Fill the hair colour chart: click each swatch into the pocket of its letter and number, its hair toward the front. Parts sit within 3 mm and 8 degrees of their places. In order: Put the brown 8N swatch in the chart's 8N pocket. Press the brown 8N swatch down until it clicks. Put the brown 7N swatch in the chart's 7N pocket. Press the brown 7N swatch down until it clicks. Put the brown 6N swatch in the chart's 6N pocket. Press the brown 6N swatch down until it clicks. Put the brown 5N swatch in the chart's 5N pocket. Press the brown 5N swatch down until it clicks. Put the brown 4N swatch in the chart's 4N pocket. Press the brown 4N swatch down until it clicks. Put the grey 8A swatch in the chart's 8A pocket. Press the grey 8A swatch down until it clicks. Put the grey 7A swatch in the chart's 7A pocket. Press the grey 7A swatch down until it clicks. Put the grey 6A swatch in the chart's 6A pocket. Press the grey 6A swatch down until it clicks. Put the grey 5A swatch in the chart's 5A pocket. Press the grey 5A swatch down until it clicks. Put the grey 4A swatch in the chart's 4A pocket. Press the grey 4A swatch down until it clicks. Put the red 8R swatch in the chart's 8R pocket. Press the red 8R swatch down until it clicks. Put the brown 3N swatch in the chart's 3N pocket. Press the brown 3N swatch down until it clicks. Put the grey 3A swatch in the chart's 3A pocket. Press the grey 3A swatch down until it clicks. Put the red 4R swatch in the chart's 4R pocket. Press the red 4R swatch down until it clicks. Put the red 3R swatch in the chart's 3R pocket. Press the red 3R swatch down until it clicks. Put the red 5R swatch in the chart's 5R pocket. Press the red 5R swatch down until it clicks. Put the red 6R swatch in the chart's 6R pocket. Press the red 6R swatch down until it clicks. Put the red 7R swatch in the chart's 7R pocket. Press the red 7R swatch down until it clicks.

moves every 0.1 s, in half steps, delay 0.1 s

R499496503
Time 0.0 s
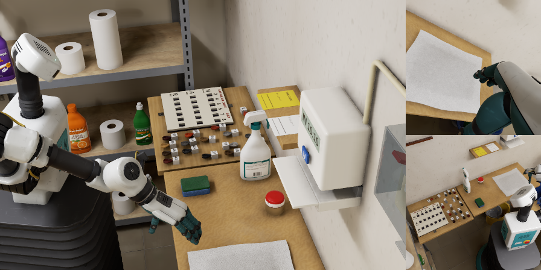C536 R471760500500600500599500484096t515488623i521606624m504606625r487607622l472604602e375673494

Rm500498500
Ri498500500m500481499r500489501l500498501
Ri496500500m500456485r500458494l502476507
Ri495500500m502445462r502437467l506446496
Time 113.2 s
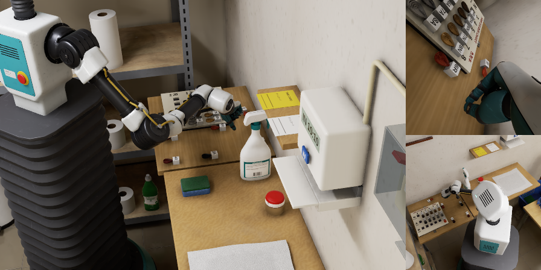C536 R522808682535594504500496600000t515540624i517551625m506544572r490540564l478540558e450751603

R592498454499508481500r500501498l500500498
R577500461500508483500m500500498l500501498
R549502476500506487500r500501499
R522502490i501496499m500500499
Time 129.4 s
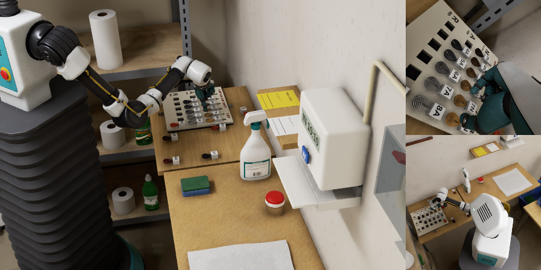C536 R490802714518598496491505599022t515521625i515573625m506543574r490540566l478539559e428760640

hold
hold
R499498479
R501500455502498499500
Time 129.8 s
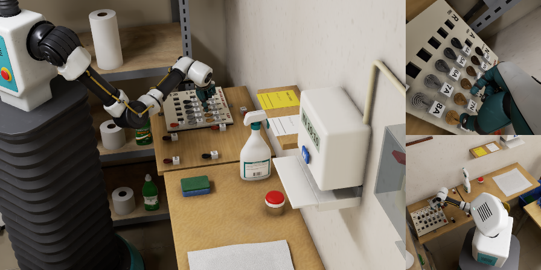C536 R491802713517598496491505599022t515521625i515573625m506543574r490540566l478539559e428760639

R505504421504496500500
R508506399504494500500
R510508388504492500500
R511508391506492500500
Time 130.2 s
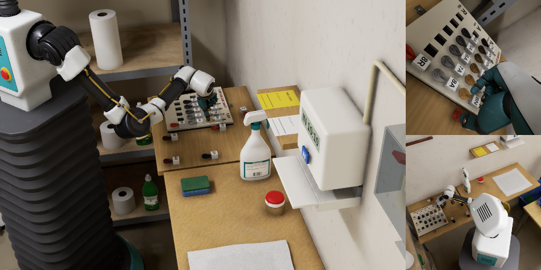C536 R493804694518598500487503599022t515521625i515573625m506543574r490540566l478539559e433756617

R510506398506494500500
R509506403505496502500
R508506412503496503500
R508506418503496501500
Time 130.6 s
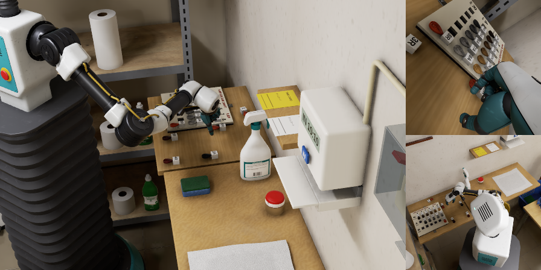C536 R495806675517599504483499599022t515521625i515573625m506543574r490540566l478539559e438741595

R507506425503496501500
R508504429503496501500
R508506435503496501500
R506508442502496499500
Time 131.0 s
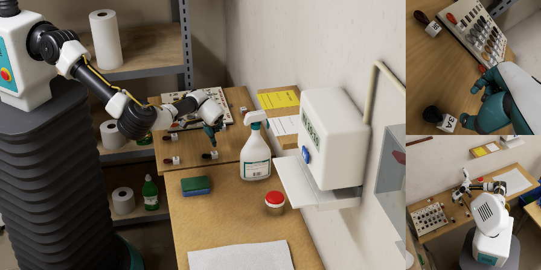C536 R497808660516598507481497598022t515521625i515573625m506543574r490540566l478539559e443726586

R503514461
R499516479502498499500
R496512495
hold
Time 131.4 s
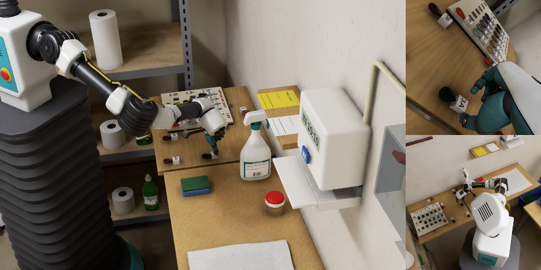C536 R498811654516598508479495598022t515521625i515573625m506543574r490540566l478539559e443724585

hold
R498496501498500501500
hold
hold
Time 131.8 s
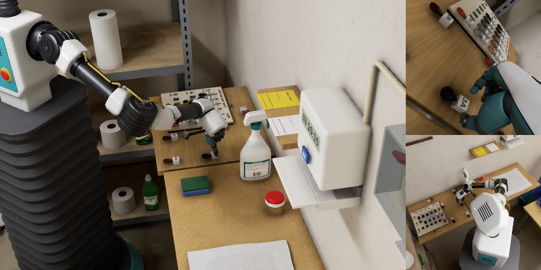C536 R498811654516598508479496598022t515521625i515573625m506543574r490540566l478539559e443725585

R497512503500502500500t500506500i500496500
R496524506498504501500
R496524506i500496500
R499514503t500505500i500496500
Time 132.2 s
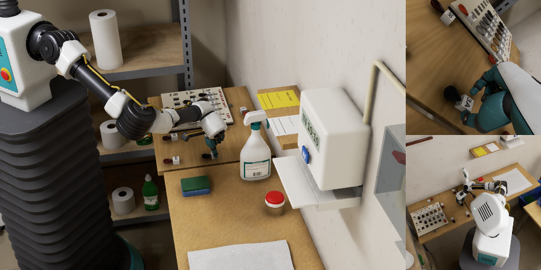C536 R498815655516599507481496598015t515526625i516569625m506543574r490540566l478539559e441730586

R498506501500500500500t500505500i500496500
Rt500505500i500496500
Rt500505500i500496500
R499492503t500505500i500495500
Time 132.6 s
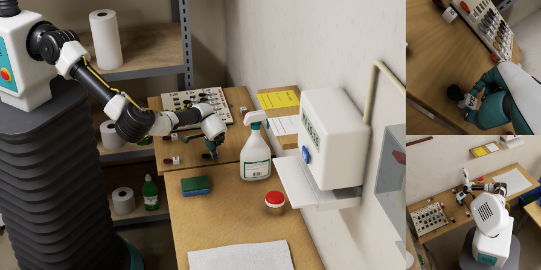C536 R498816655516599507481496598009t515531625i516566626m506543574r490540566l478539559e440732587

R499476503t500504499i500496499
R498458507t501509497i501491497m500500497r500500498l501500498
R492450531t501514494i502486495r500500497
R485452559t501515495m500500497l501500497
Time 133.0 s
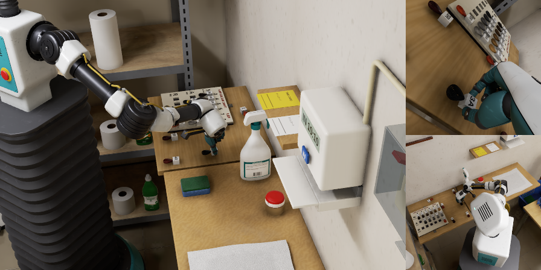C536 R497810657516598507481496598007t515532624i516564625m506544572r490540564l479539558e443726585

R481470577t501515495m500500497r500500497
R482484583i502487496m500500497r500500497l501500497
R482494590500502500500m500500497
R482496596m500500497r500500497l500500498
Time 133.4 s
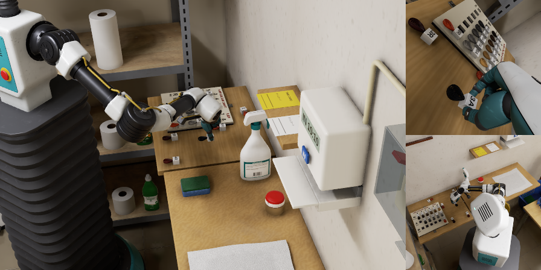C536 R494806673516599507481496598007t515532624i516564625m506544569r490540561l479539555e439738592

R478498602m500500497l500500498
R476498609502502499500
R477498611m500500497r500501498l500501498
R479496610
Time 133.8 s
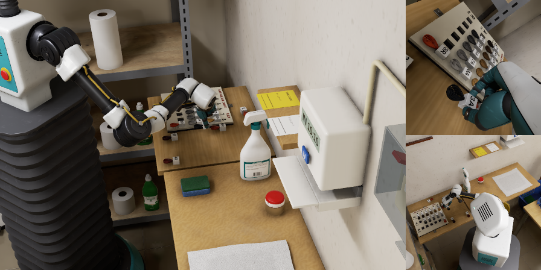C536 R490806694516599507483495598007t515532624i516564625m506544566r491540558l479540553e432755612

R477496611
R477496611499502498500m500501498r499501499l500501499
R476498609
R476496609
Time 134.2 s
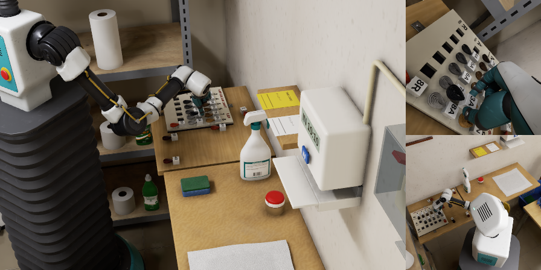C536 R486806716516598507483496599007t515532624i516564625m506545563r490541557l478541551e426762637

R476496609r500501499l500501499
R478496608
R476496609500502500500
R477496606
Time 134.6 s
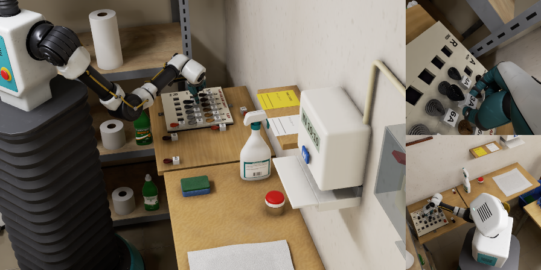C536 R481807739516599507484496599007t515532624i516564625m506545563r490542556l478542551e421759659

R476502598
R480512584501502497500
R486520550
R494520519
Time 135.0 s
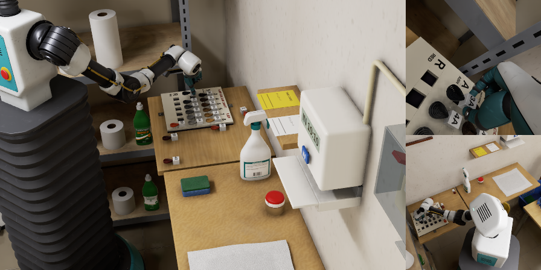C536 R478809756516598506485496599007t515532624i516564625m506545563r490542556l478542551e419752675

R498512501
hold
hold
hold
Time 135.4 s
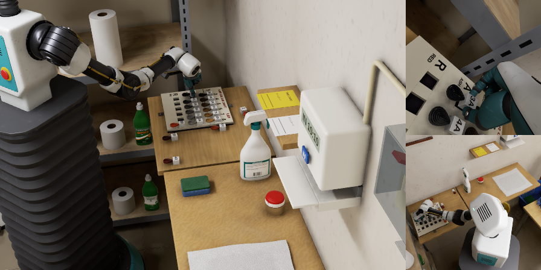C536 R478811756516598507485496599007t515532624i516564625m506545563r490542556l478542551e419752675

hold
R496502500503504501500
R495508498508508504500
R497512497
R499510498
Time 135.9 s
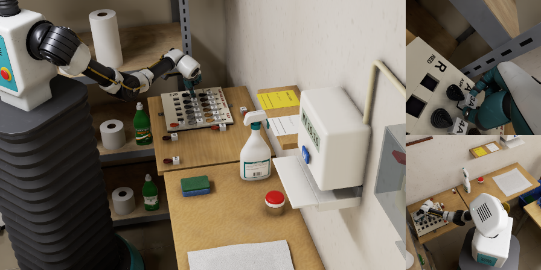C536 R477813756515598509489492599007t515532624i516564625m506545563r490542556l478542551e419753674

R498504501
hold
hold
Rt501507498i500493498
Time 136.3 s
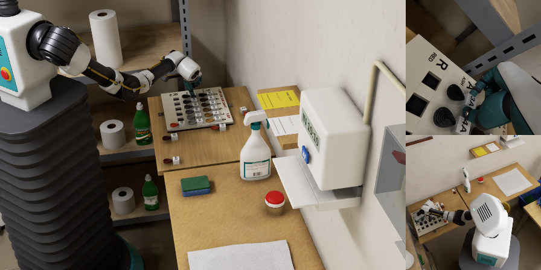C536 R478814756515598509489492599007t515532624i516564625m506545563r490542556l478542551e419753674

Rt501500500i500499500
R496496501t500498500i500502500
Rt500496500i501504500
Ri500504500
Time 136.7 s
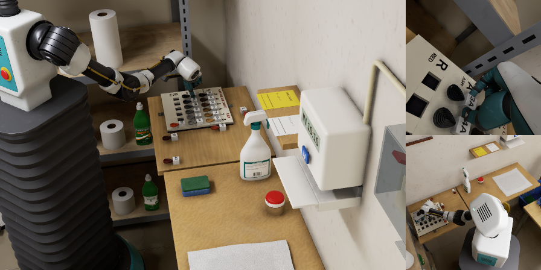C536 R477814756515598509489492599011t515530624i516566625m506545563r490542556l478542551e419753674

R497494499t500497500
R497476499496500501500i500499500
R500458496493500505500t500498500i500499500
R504464482491498510500t500497500m500500502r500499502l500499501
